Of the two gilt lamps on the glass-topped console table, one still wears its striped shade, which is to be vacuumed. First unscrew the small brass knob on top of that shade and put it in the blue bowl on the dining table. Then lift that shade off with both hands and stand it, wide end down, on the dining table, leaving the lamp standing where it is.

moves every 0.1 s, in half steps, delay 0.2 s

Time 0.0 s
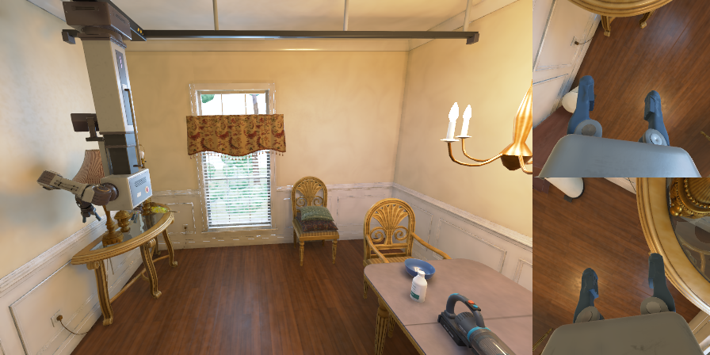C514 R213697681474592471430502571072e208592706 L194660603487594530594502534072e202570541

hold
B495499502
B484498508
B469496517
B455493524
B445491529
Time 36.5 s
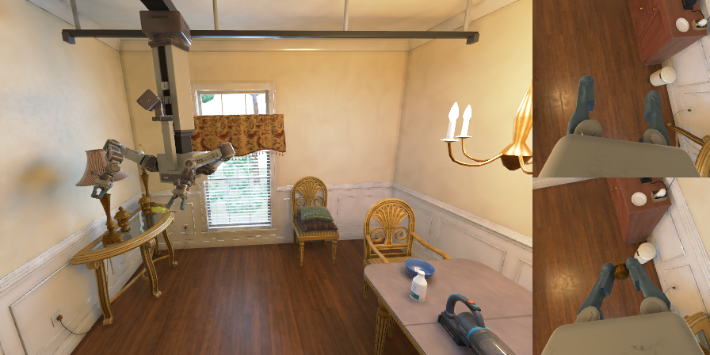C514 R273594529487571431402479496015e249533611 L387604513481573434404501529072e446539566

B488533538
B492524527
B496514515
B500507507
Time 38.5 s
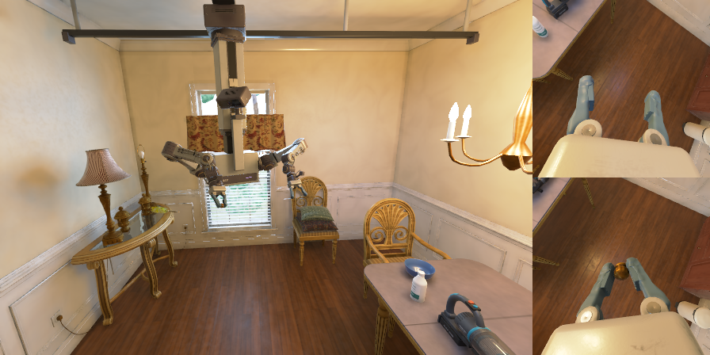C514 R453594489536571439429479433015e381533535 L550604551529573438409501459072e560539631

B508522525
B504511513
hold
hold
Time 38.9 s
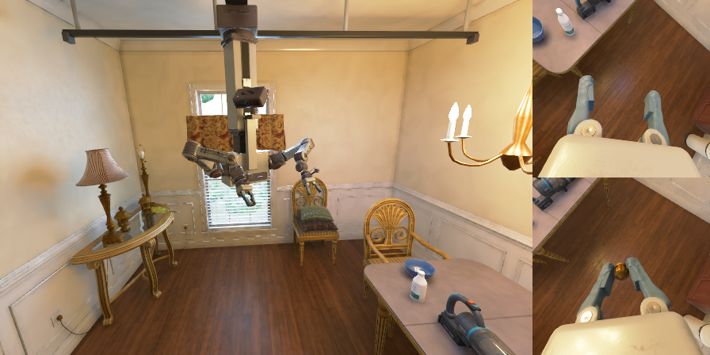C514 R483594493543571444437479426015e406533530 L573604565536573442414501449072e573539645

hold
hold
hold
R500504500 L500504500
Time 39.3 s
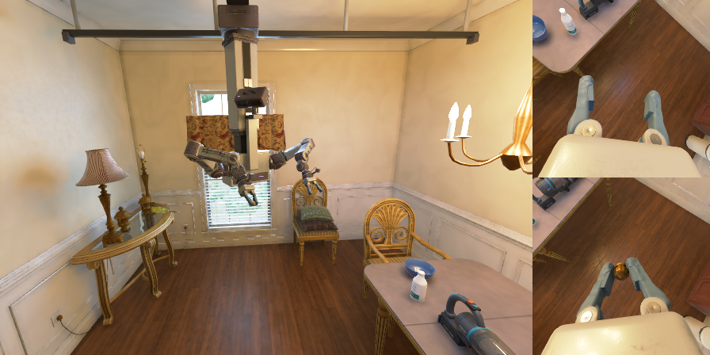C514 R485594493543571444437479425015e407533530 L573605566536573442415501448072e573539646

R500512500e500512500 L500512500e500512500
R500526500e500526500 L500526500e500526500
R500540500e500542500 L500540500e500542500
R500554500e500552500 L500554500e502552499
R500564500e501558497 L500564500e502558496
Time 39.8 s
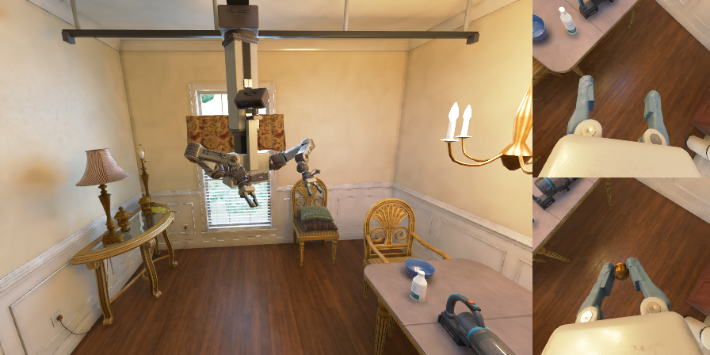C514 R485596493543571444437479425015e408535530 L573607566536573442415501448072e573540646

R500564500e501558497 L500564500e501558497
R500560500e500558500 L500560500e502558499
R500560500e500558500 L500560500e500558500
R500560500e500558500 L500560500e500560500
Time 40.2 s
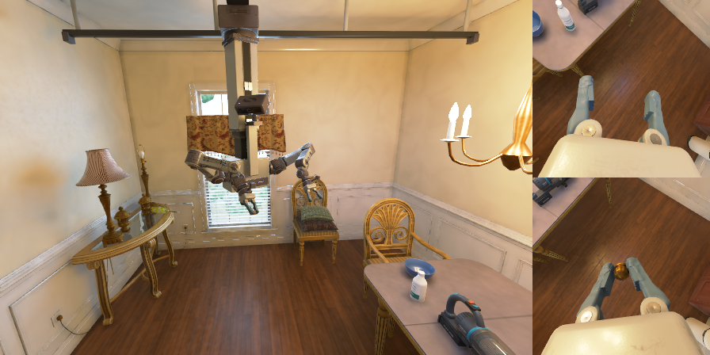C514 R485606493543571444437479425015e408544529 L573617566536573442415501448072e574549646

R500560500e500558500 L500560500e500560500
R500558500e500558500 L500558500e500558500
R500556500e500558500 L500556500e500558500
R500554500e500558500 L500556500e500556500
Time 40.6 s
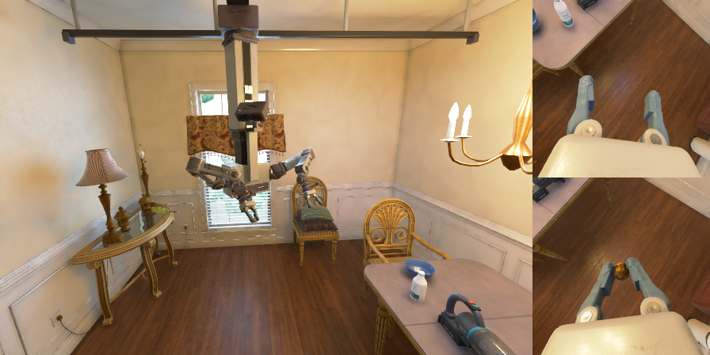C514 R485616493543571444437479425015e408553529 L573626566536573442415501448072e574558646

R500554500e498556501 L500554500e499556503
R500558500e500558500 L500558500e500558500
R500556500e498558501 L500556500e501558502
R500556500e500558500 L500556500e500558500
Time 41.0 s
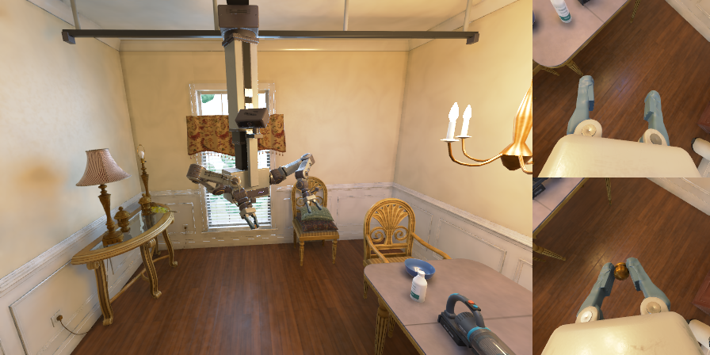C514 R485625493543571444437479425015e408562529 L573635566536573442415501448072e574567646

R500554500e498556501 L500554500e499556503
R500546500e498554504 L500548500e498554504
R500534500e498542504 L500536500e498542504
R500520500
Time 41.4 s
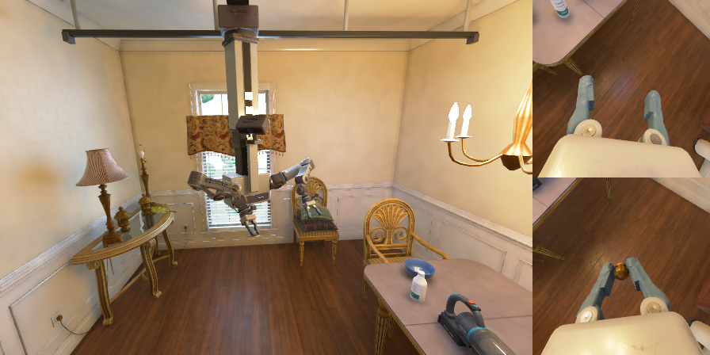C514 R485634493543571444437479425015e408571529 L573644566536573442415501448072e574576646

hold
hold
hold
hold
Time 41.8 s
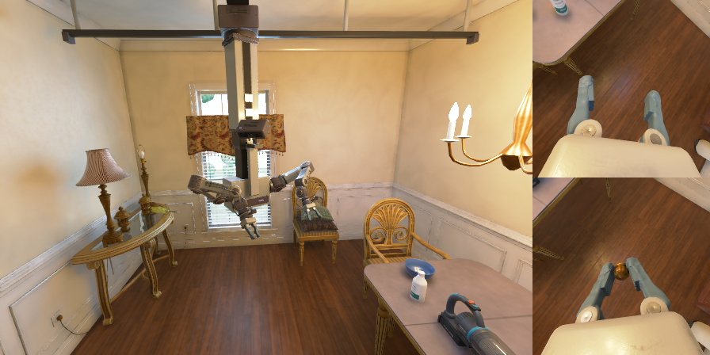C514 R485637493543571444437479425015e407577530 L573647566536573442415501448072e573582646

hold
B502501502
B508505510
B517511522
B526518534
B535524545
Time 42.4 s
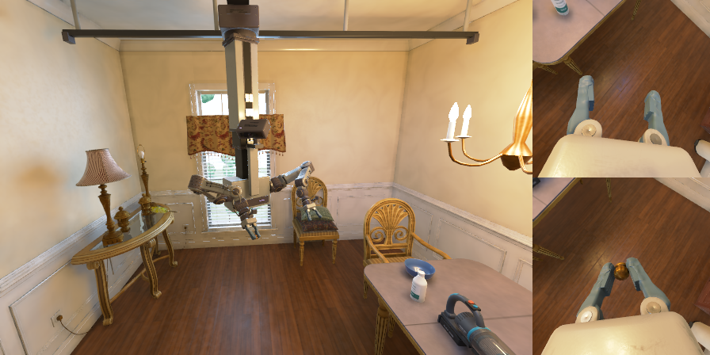C514 R487637493543571444438479424015e410577529 L575648567537573442415501447072e574582647

B542529554
B548533562
B552537568
B555540573
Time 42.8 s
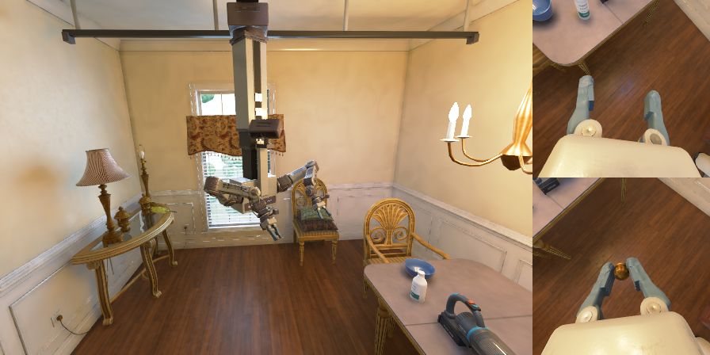C514 R517637491550571450448479418015e436577517 L596648575543573447422501437072e586582654

B557541575
B557541576
B556540574
B553539570
